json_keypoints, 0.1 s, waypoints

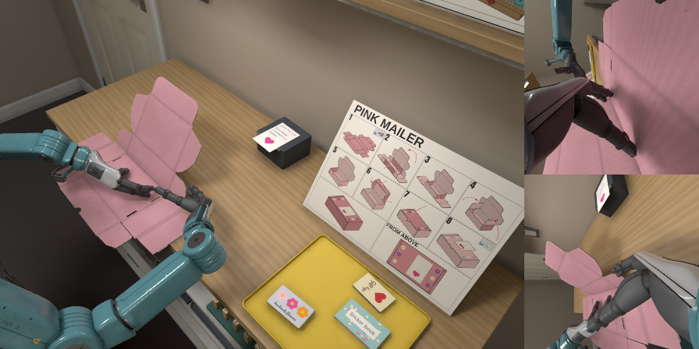R 537 -209 926, -10 99 8, 76 13 -64, 96, tips 15 -12 123, 22 106 124, 4 106 126. L 514 -29 840, 75 -2 -66, 0 100 -4, 96, tips 17 11 123, 26 -104 125, 4 -107 126. Base. Camera 240 -815 1630, 49 51 -71, 72 -69 0
{"right": {"points": [548.2, -328.3, 915.8, 492.9, -216.7, 963.1, 580.6, -201.9, 888.6], "thumb": [15.1, -12.3, 123.0], "index": [21.6, 105.5, 124.3], "middle": [4.0, 106.1, 125.7]}, "left": {"points": [423.3, -26.5, 919.0, 513.7, 28.7, 838.2, 513.8, -87.2, 842.3], "thumb": [16.5, 11.2, 123.2], "index": [25.9, -104.0, 124.9], "middle": [3.7, -106.7, 125.6]}, "base": [0.0, 0.0, 0.000]}

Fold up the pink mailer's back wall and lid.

{"right": {"points": [471.9, -330.9, 906.8, 412.1, -219.3, 948.6, 506.9, -204.4, 883.3], "thumb": [15.0, -12.0, 123.1], "index": [21.5, 104.7, 124.3], "middle": [4.1, 106.3, 125.7]}, "left": {"points": [444.5, -3.1, 948.4, 512.6, 52.1, 848.1, 512.6, -63.8, 851.3], "thumb": [15.5, 12.2, 123.2], "index": [22.0, -105.0, 124.3], "middle": [3.8, -106.1, 124.8]}, "base": [0.3, -0.1, 0.000]}
